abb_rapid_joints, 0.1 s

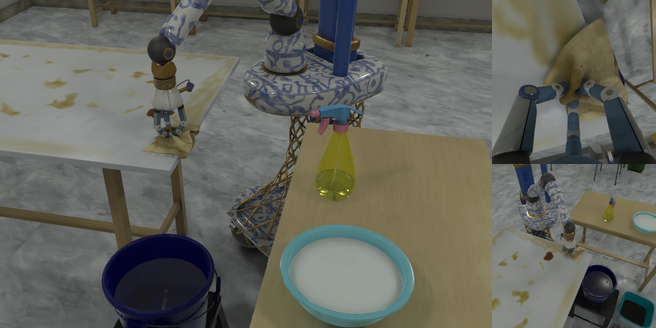R joints -22 42 -11 91 10 48 -70, 559 128 871, 0 0 -100, 23 97 0, 7, tips 0 -16 143, 9 3 143, -8 3 142. Torso joints 525. Camera 1055 1339 1608, -44 -71 -55, -85 53 -1
MoveAbsJ [-21.9,42.1,-11.0,90.7,10.2,48.0,-70.0], vmax, fine, tool0;
g_MoveTo 6.5;
Set_thumb [0.0,-15.8,143.3];
Set_index [8.8,3.4,142.8];
Set_middle [-8.0,3.2,142.3];
Set_torso [525.1];

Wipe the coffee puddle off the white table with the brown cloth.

MoveAbsJ [-18.7,39.9,-10.8,95.1,9.9,45.9,-73.5], vmax, fine, tool0;
g_MoveTo 8.3;
Set_thumb [0.0,2.2,133.2];
Set_index [-14.6,-8.5,125.3];
Set_middle [14.5,-8.3,125.4];
